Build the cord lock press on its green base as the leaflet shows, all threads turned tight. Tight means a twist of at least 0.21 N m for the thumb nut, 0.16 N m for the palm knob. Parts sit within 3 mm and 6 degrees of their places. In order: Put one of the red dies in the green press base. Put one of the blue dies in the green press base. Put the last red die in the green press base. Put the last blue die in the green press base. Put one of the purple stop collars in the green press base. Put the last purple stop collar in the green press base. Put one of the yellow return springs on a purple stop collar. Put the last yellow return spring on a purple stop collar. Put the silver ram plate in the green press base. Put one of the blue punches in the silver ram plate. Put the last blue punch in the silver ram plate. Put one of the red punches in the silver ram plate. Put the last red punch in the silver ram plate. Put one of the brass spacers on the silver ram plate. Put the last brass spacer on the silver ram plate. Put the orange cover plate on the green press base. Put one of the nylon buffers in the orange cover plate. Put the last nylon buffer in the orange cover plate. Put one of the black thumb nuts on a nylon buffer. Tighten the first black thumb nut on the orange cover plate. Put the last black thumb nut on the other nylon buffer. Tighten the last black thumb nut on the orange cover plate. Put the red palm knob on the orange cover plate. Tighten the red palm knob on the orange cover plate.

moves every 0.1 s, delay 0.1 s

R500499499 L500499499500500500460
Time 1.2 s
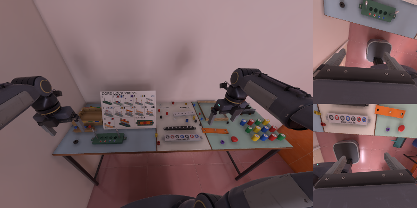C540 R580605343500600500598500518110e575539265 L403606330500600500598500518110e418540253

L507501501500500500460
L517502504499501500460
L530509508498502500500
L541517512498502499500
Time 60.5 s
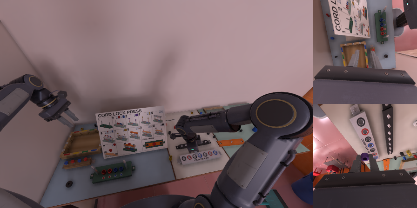C540 R556654332543590496511500599023e571546297 L398611347534594499497500400031e396558271

R443493492500495501500
R444494492500495500500
R443493492500495500500
R444494491499495500500
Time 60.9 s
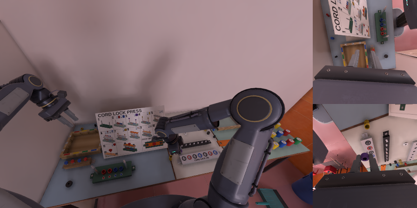C540 R532651329543591499503499600023e561548305 L398611347534594499497500400031e396558271

R444494491499495501500
R444494492500495501500
R443493491500495501500
R443493491500495500500
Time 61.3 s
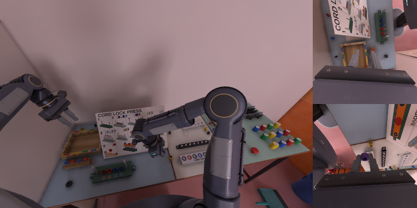C540 R508649326542591501496500600023e546551312 L398611347534594499497500400031e396558271

R443493491500495500500e457514509
R443494492501495500500e457515507
R444495492501495501500
R445497491500495501500
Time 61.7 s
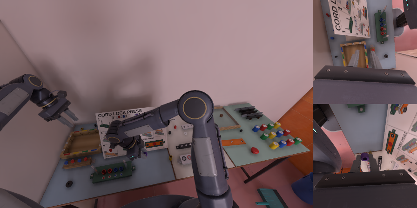C540 R484646323543590504489500599023e528556315 L398611347534594499497500400031e396558271

R452501492500496501500
R460504494500497500500
R472507496
R483509497500499501500
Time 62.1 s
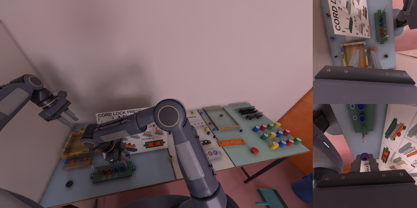C540 R464646320542590507484500599023e512563314 L398611347534594499497500400031e396558271

R493506498
hold
hold
hold
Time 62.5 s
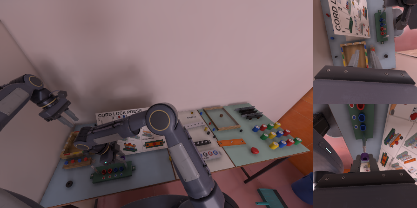C540 R459649319541591507483500598023e507566314 L398611347534594499497500400031e396558271

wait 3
R502500500
hold
hold
R501499499
R501500499
R501505499
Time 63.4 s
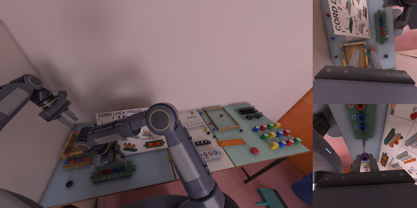C540 R459649319541591507483500598023e507566314 L398611347534594499497500400031e396558271

R501512498
R501516499
R501517499
R501517499
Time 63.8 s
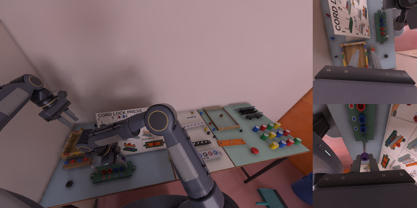C540 R459653319542591507483500598023e506568314 L398611347534594499497500400031e396558271

R502520499
R501527500
R501535499e490520508
R501537499e489522508
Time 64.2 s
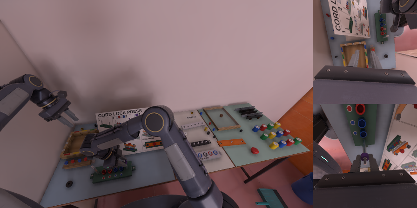C540 R459662319542591507483500598023e503571316 L398611347534594499497500400031e396558271

R501536499e489521507
R501527499
R501517499
R501508499
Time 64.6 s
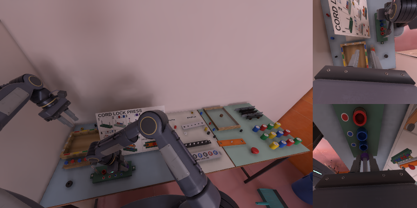C540 R459676319542591507483500598022e500579318 L398611347534594499497500400031e396558271

hold
hold
R501500499500500500512
hold
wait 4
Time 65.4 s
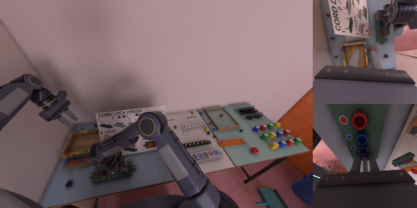C540 R459678319541591507483500598022e499580319 L398611347534594499497500400031e396558271

hold
R501499500
hold
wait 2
R501487499
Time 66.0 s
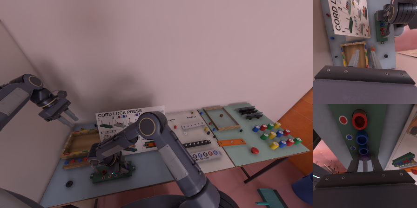C540 R459678319541591507483500598034e499580319 L398611347534594499497500400031e396558271

R501474499
R500459499
R501451500
R505447501500500501500
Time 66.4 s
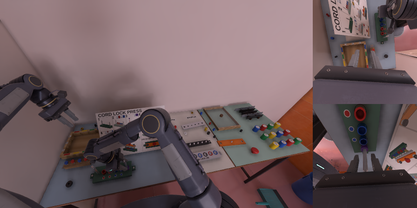C540 R459667319541591507483500598034e502575317 L398611347534594499497500400031e396558271

R511451503500501502504
R527469508499503506500e540477505
R542487514499505509500e556478511
R553500518498506512500
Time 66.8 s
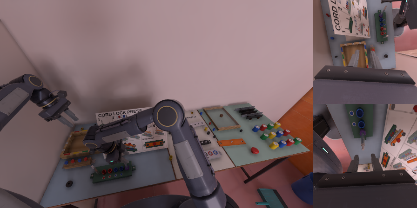C540 R466650322536593506485500599034e513564316 L398611347534594499497500400031e397558271

R552503517498505512500
R552504517499505512500
R550504517499506512500
R551505518499506513500
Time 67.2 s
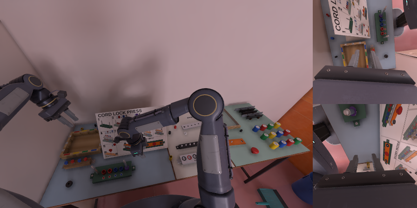C540 R487652329520598502493500600038e539556317 L398611347534594499497500400031e396558271

R551505518499506513500
R550505519500505512500
R551505521500506512500
R548505525501506513500
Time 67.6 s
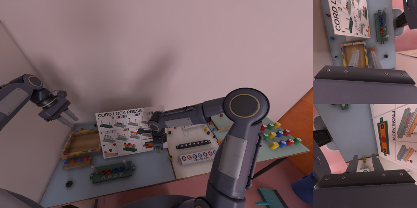C540 R507654337502600500501500600038e563552310 L398611347534594499497500400031e396558271

R545505529501506514500
R540505535501506514500
R535505540501507514500
R528505546502507515500e530522509
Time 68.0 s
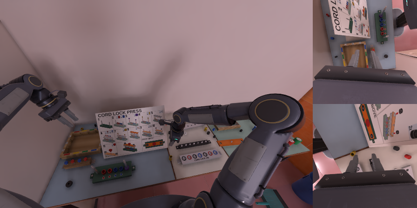C540 R525656350482598502510500600038e579553303 L398611347534594499497500400031e396558271

R522505550503507515500e528528515
R515505554503507514500
R508505555503506513500
R501504556503506513500
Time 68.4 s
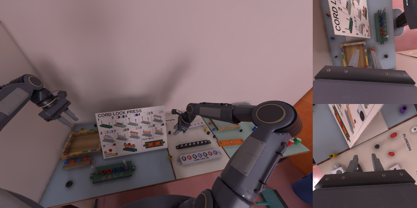C540 R533659371462592507520500598038e590563308 L398611347534594499497500400031e395558271

R497504557503506513500
R492503558504506512500
R489503556504505511500
R483503554504505511500
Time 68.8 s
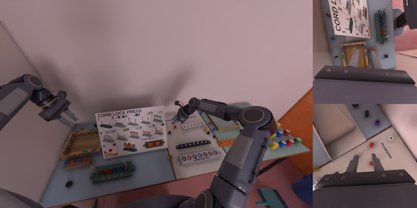C540 R532660395448584515527500596038e593578320 L398611346534594499497500400031e396558270

R477503551504505510500
R465503542503504508500
R455503531502503506500
R447506519502502503500
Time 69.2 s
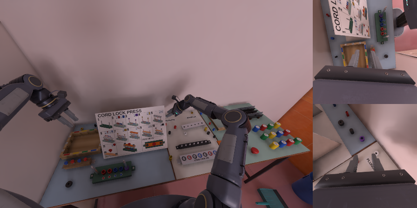C540 R521662415438576521533501594038e587593331 L398611346534594499497500400031e396558270

R448510509
R453514503
R464517502
R475517501
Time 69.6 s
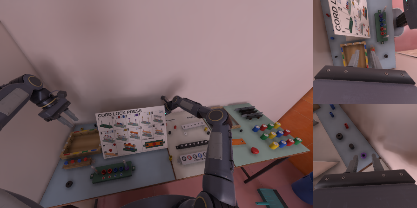C540 R502667419437574523534500594038e574599339 L398611346534594499497500400031e396558270

R484513501
R493506500
hold
hold
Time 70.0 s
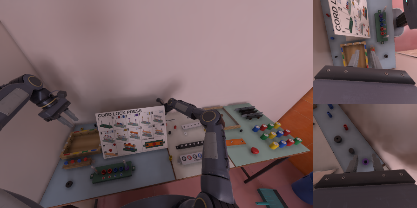C540 R496672420437574523534500594038e568602341 L398611346534594499497500400031e396558270

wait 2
R501508499
R502517498
R502522498
R502520499
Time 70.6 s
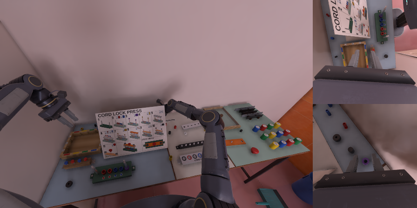C540 R496675420437574523534500594038e568605342 L398611346534594499497500400031e396558270

R501515499
R501509499
hold
hold
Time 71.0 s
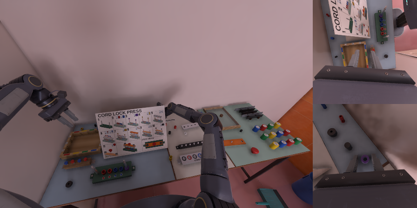C540 R496682419437574523534500594038e568609342 L398611346534594499497500400031e396558270

R501499500500500500462
hold
R500499499
hold
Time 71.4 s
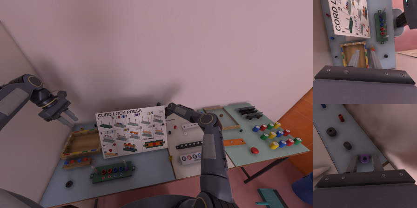C540 R496682420437574523534500594038e568609342 L398611346534594499497500400031e396558270

hold
hold
hold
hold
R502487499
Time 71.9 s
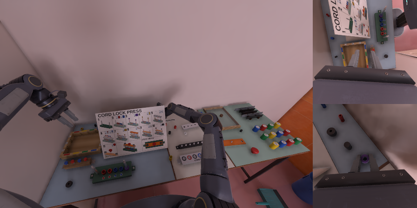C540 R496682420437574523534500594022e568609342 L398611346534594499497500400031e396558270

R506475497
R518465490
R531463482e532473484
R539464475500499500500e539472478
